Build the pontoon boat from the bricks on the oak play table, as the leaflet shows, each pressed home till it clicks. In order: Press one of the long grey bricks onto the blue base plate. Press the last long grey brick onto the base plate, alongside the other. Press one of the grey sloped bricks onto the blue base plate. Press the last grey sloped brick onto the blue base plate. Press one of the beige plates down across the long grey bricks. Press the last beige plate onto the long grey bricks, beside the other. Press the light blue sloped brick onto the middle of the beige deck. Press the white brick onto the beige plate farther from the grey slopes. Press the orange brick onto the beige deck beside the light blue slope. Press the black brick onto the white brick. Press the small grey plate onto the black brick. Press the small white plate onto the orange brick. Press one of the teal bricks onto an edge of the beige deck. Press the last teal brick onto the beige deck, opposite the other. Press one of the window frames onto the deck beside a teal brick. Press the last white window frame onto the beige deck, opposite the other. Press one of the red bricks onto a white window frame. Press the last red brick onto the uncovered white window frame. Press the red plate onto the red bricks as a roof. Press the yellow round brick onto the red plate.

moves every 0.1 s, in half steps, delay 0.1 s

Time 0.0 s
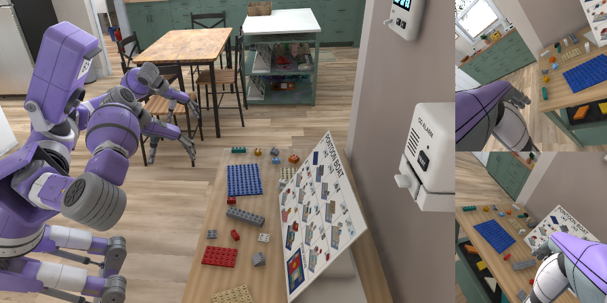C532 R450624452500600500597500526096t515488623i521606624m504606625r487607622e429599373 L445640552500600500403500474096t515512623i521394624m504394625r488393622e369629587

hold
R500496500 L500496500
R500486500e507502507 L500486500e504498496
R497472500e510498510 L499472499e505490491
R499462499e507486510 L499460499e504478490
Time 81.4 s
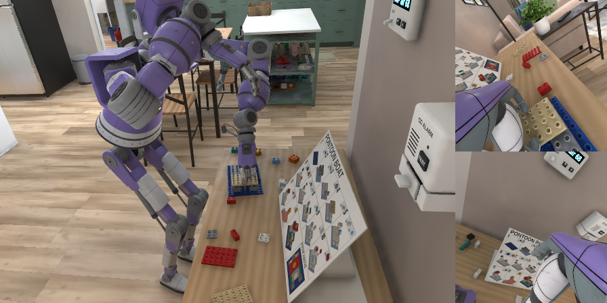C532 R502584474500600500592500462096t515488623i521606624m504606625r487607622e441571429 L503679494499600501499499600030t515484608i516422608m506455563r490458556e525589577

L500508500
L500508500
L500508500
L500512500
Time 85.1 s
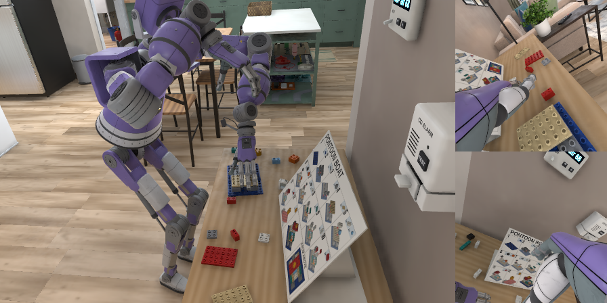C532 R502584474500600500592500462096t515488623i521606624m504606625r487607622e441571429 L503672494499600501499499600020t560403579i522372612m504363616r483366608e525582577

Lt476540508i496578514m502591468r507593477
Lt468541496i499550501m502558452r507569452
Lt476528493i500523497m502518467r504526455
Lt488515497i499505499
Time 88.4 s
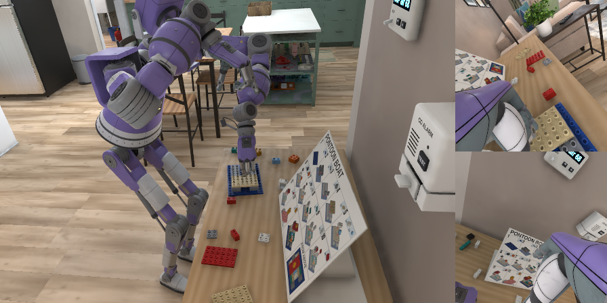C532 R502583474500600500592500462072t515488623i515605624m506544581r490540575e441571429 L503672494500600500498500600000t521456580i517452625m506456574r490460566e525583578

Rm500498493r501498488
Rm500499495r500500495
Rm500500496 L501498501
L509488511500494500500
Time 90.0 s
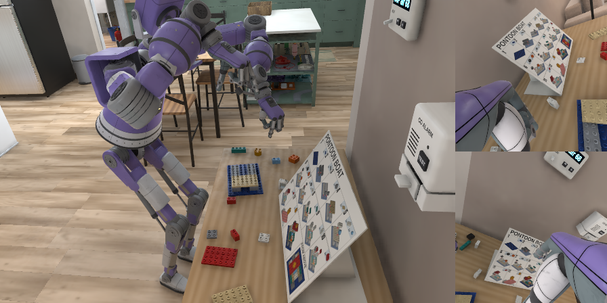C532 R502584474500600500592500462072t515488623i515605624m506544574r490540566e441571429 L532645523496600496432500574000t521456580i517452625m506456574r490460566e522570614

L552458556501464499500
L546462548503468500500
L537470537503474500500
L521484522
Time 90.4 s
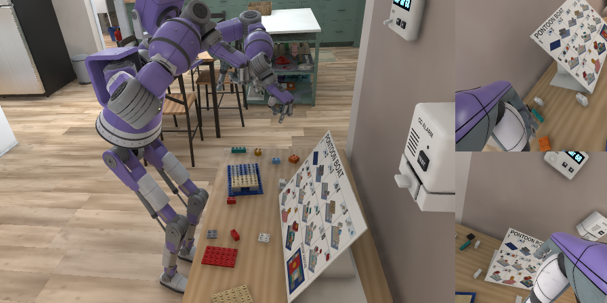C532 R502583474500600500592500462072t515488623i515605624m506544574r490540566e441571429 L542637533497600496417500556000t521456580i517452625m506456574r490460566e519568622

L507494507501496499500
hold
hold
hold
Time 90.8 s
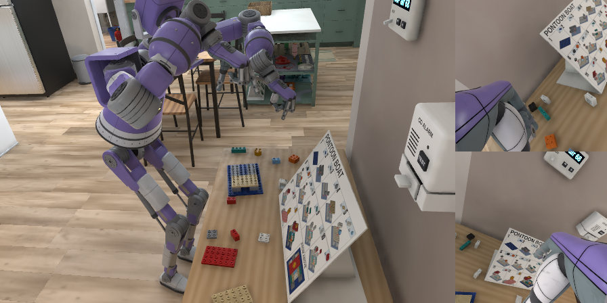C532 R502584474500600500592500462072t515488623i515605624m506544574r490540566e441571429 L543637534498600496416500554000t521456580i517452625m506456574r490460566e518567622

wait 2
R499506501506502503500
R494518503514504505500
R490530507522508509500
R485540511533512514500e476516491
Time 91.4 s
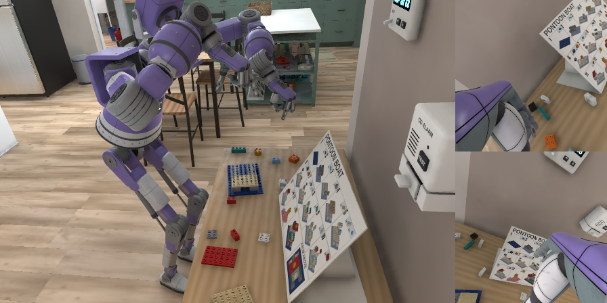C532 R500587475497600509591507459072t515488623i515605624m506544574r490540566e440573428 L543637534498600496416500554000t521456580i517452625m506456574r490460566e518567622

R479546516542518520500e468520487
R473550521552524523500e461528486
R468554525561530529500e456536486
R464548527568538536500e447534487
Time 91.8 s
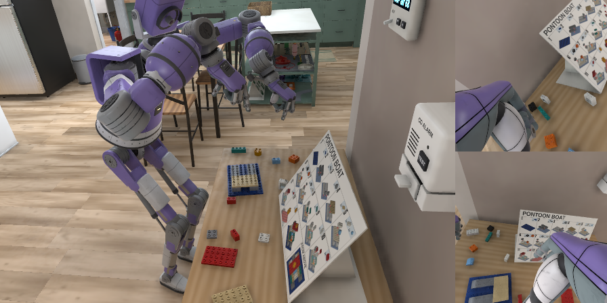C532 R494598482484584552577543453072t515488623i515605624m506544574r490540566e431579425 L543637534498600496416500554000t521456580i517452625m506456574r490460566e518567622

R460540528572548542500e439532487 Le503492497
R459530530580558552500e429530489
R464518527582566559500
R474508517583574566500
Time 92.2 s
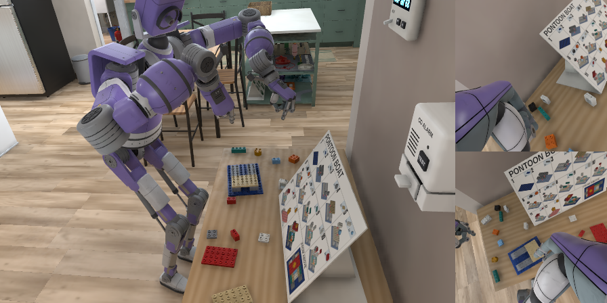C532 R486602490495535594531590468072t515488623i515605624m506544574r490540566e417585423 L543637534498600496416500554000t521456580i517452625m506456574r490460566e518566622

R483498503587582577500
R495492485588586587500
R507492463589590593500
R516500441586594599500
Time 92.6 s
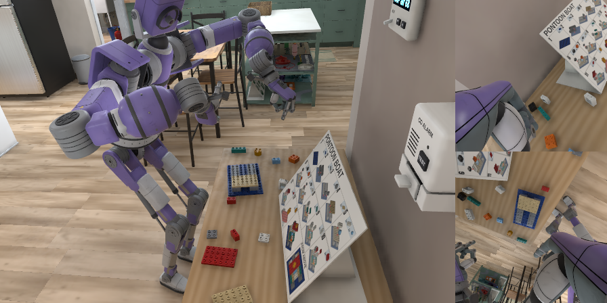C532 R487599487544490589474594523072t515488623i515605624m506544574r490540566e399585424 L543637534498600496416500554000t521456580i517452625m506456574r490460566e518566622

R522510420589596604500
R520524402590596605500
R514540385589596604500
R502554377589596601500e450434522
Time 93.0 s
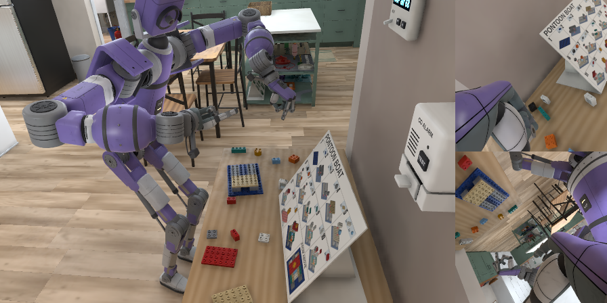C532 R493604465595505531469525591072t515488623i515605624m506544574r490540566e384577427 L543637534498600496416500554000t521456580i517452625m506456574r490460566e518566622

R486566370589598598500e464424521
R471572370587598591500e474420522
R455570374580598582500e485422522
R443570388572596572500e497426521
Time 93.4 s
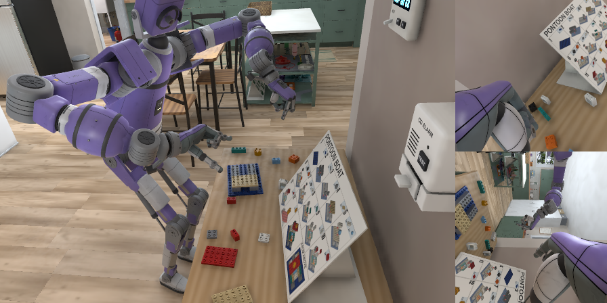C532 R487621436576563487543466584072t515488623i515605624m506544574r490540566e379561432 L543637534498600496416500554000t521456580i517452625m506456574r490460566e518566622

R434562395566596564500e508426521
R426556407560594556500e514432521
R425546419551588548500e521440519
R428536431543582539500e523446516
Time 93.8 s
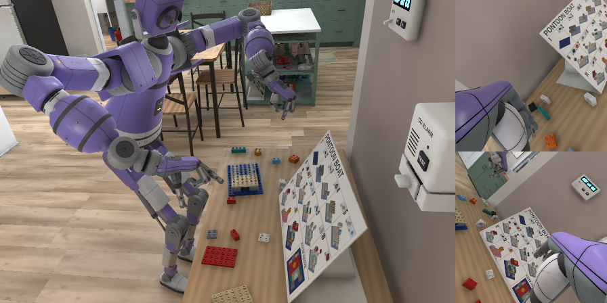C532 R467636414527596488596474509072t515488623i515605624m506544574r490540566e382546436 L543637534498600496416500554000t521456580i517452625m506456574r490460566e518566622

R434526445534574531500
R440518456528564526500
R449514464521554522500
R461508472515544516500
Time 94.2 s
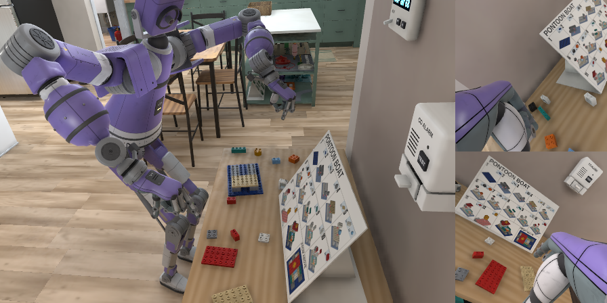C532 R455639406508600499594492466072t515488623i515605624m506544574r490540566e387538438 L543637534498600496416500554000t521456580i517452625m506456574r490460566e518566622

R471504481510532512500
R478504488506522508500
R490502493502510504500
hold
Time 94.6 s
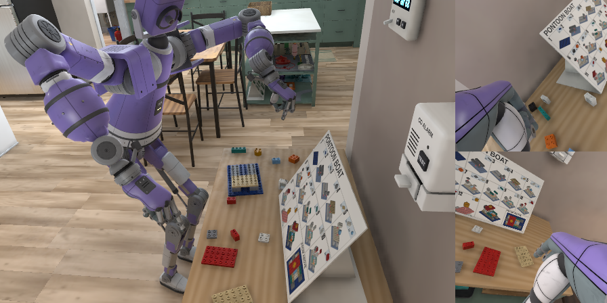C532 R451640403502600503587500450072t515488623i515605624m506544574r490540566e390535439 L543637534498600496416500554000t521456580i517452625m506456574r490460566e518566622

hold
hold
R505516494501506499500t500505501i500490501
R511536488501512499500t500511501i500485501
R518558481501518499500t500512501i500485496
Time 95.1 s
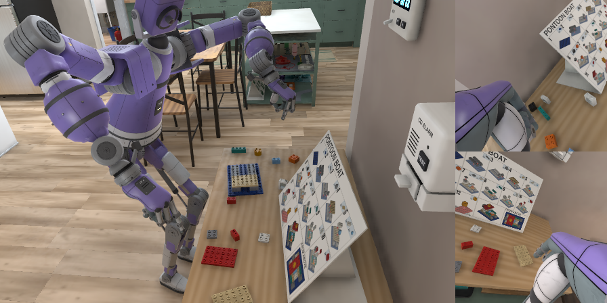C532 R451642402502600504585500447065t515491624i515598625m506544574r490540566e386541437 L543637534498600496416500554000t521456580i517452625m506456574r490460566e518566622

R527568473503524497500t500511499i500487488
R541570464504532496500t500510493i500495492
R551564454503536497500t500512486i500497493
R557556450503536497500t500511492i500498500
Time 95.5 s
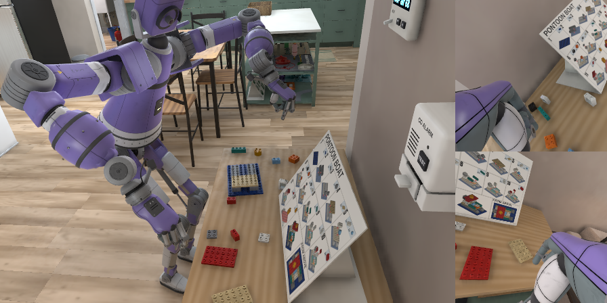C532 R458656396505600506573500432041t516507620i515583615m506544574r490540566e382566429 L543637534498600496416500554000t521456580i517452625m506456574r490460566e518566622

R562550448501538496500t500512501i501486494m500500498r500500498
R566542449500536497500t500499499i500498496m501500500r501500500
R569540452497536500500t500500497i500501500m501500500r501500500
R573534459496534504500t500508494i500496501m500500498r500500498
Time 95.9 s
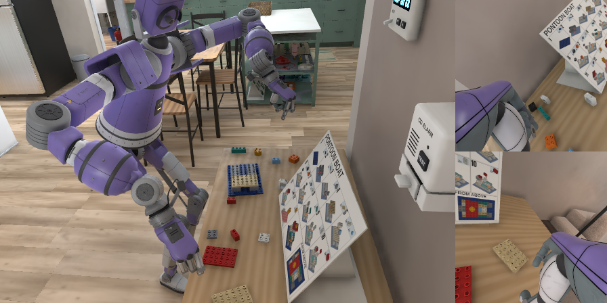C532 R473668384508599506551501414030t516515614i515577611m507544574r491540566e391590426 L543637534498600496416500554000t521456580i517452625m506456574r490460566e518566622

R576530464493530507500t500498496i500502500m499500501r499500500
R574524473493526510500t500501500i501497497m499500500r499500499
R569524482492522512500t500493499i500506498m500500502r500500502
R545522490493514507500t500496498
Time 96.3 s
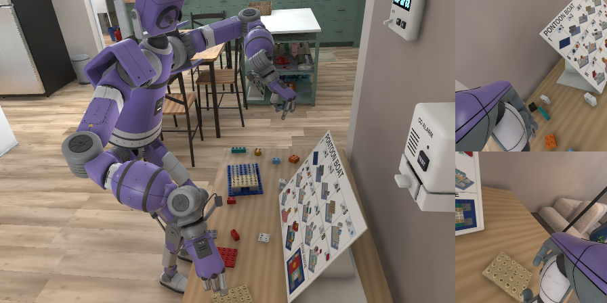C532 R488673378502600502533501406028t515517611i516576610m506544574r490540565e410608428 L543637534498600496416500554000t521456580i517452625m506456574r490460566e518566622

R522524496496506504500i499504500
R506516497497502503500 L499500501
hold
hold
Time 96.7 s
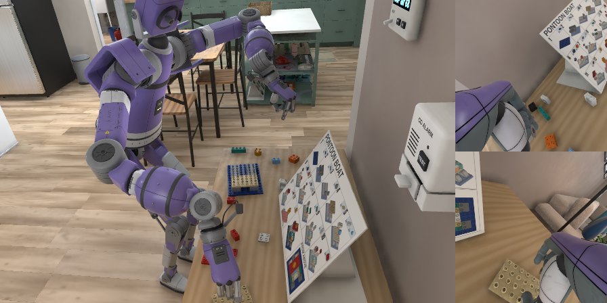C532 R491677378500600500530500405033t516514609i515580610m506544575r490540566e415611430 L543637534498600496416500554000t521456580i517452625m506456574r490460566e518566622

hold
R500514500
R499528499
R499538499
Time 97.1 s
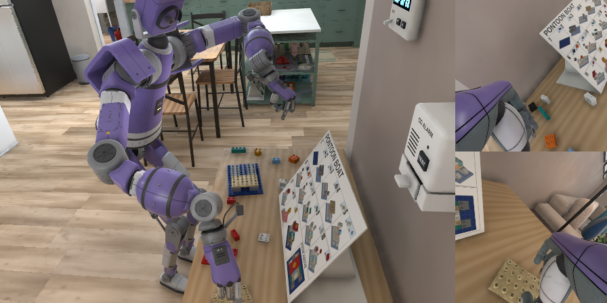C532 R491681377500600500530500405033t515514609i515580610m506544575r490540566e416612430 L543637534498600496416500554000t521456580i517452625m506456574r490460566e518566622

R499540499499502499500
R501536501
R500528500
R500514500
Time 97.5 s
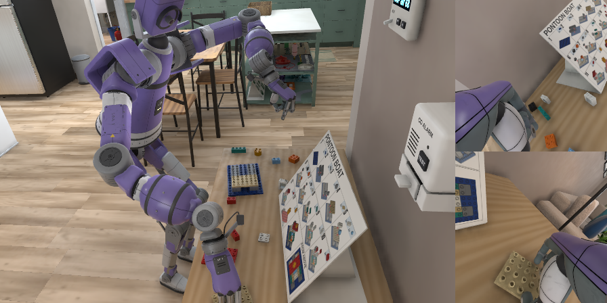C532 R491687377500600500529500404033t515514609i515580610m506544575r490540566e418616432 L543637534498600496416500554000t521456580i517452625m506456574r490460566e518566622

hold
Rt500500501
Rt501503498i501497498
Rt501505498i501495498
R500502500t501505498i500500499
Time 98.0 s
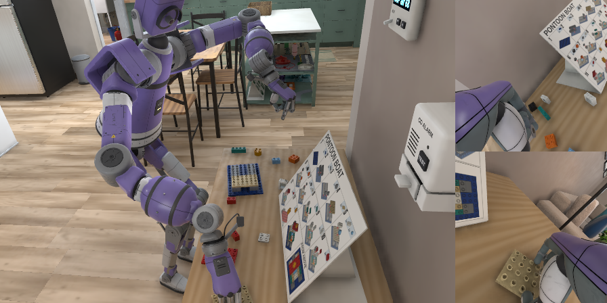C532 R491687377500600500529499404030t516516607i516578608m506544575r490540566e418616432 L543637534498600496416500554000t521456580i517452625m506456574r490460566e518566622

Rt499500500i499500500
Rt499502500i500497499m500500498r500500499
Rt500504500i501494499m500500497r500500497
Ri501494499m500500497
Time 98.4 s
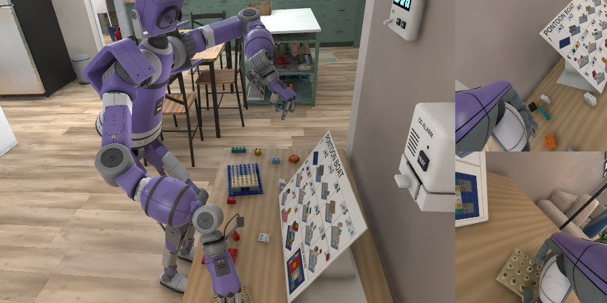C532 R491687378500600499529499404029t516516607i516578608m506544572r490540564e418616432 L543637534498600496416500554000t521456580i517452625m506456574r490460566e518566622

Rt501506498i501493498m500500497r500500497
Rm500500497r500500497
Rm500500497r500500497
Rm500500497r500500497
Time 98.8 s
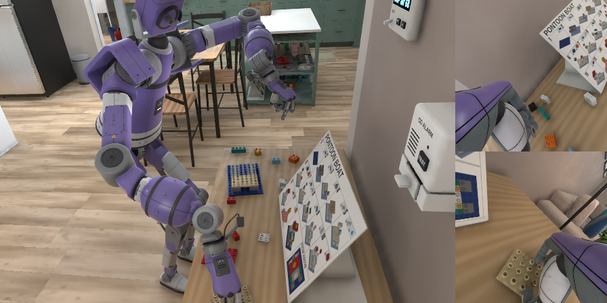C532 R491687378500600499529499404029t517517607i516579608m506544568r490540561e418616432 L543637534498600496416500554000t521456580i517452625m506456574r490460566e518566622

hold
R500494500t499505499m500500497r500501497
R500488500
R500482500m500500497r500501498
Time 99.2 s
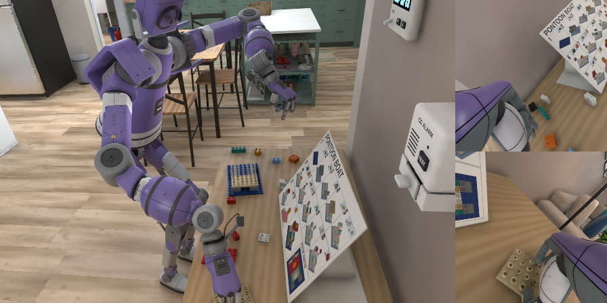C532 R491686378500600499529499404029t516517607i516578608m506544565r490541558e417616432 L543637534498600496416500554000t521456580i517452625m506456574r490460566e518566622

R500480500
R500478500t500506498m500501498r500501499e495484490
R504478504501496501500
R512478517499486504500
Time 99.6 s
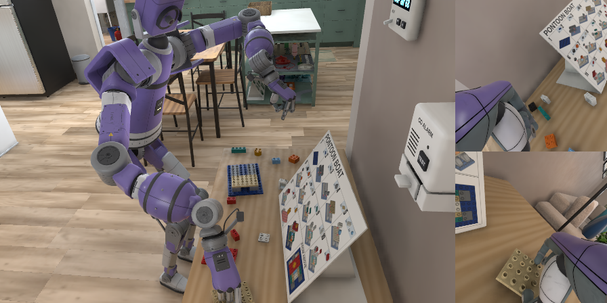C532 R491682378500600500530499405030t516517607i516578608m506545563r490542556e416613430 L543637534498600496416500554000t521456580i517452625m506456574r490460566e518566622

R522478532497476506500
R530480541496470507500
R534482548496466510500
R536484552496462510500
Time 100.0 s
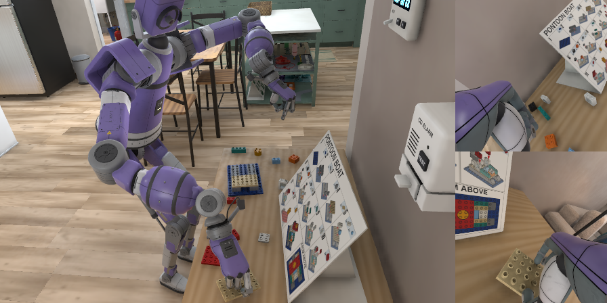C532 R497678386495600496549499413030t516517607i516579608m506545563r490542556e416612430 L543637534498600496416500554000t521456580i517452625m506456574r490460566e518566622

R535486551495462509500
R533486550493462507500
R535488551493462507500
R532488554493462507500
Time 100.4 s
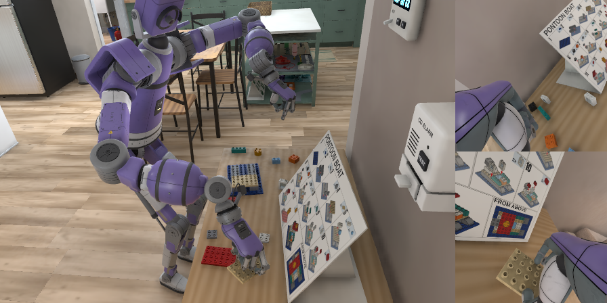C532 R505674398490599489574499433030t516517607i516579608m506545563r490542556e418611430 L543637534498600496416500554000t521456580i517452625m506456574r490460566e518566622

R528488556495464506500
R523488557493462505500
R519488559494462503500e498490496
R517488562494462503500e497488494
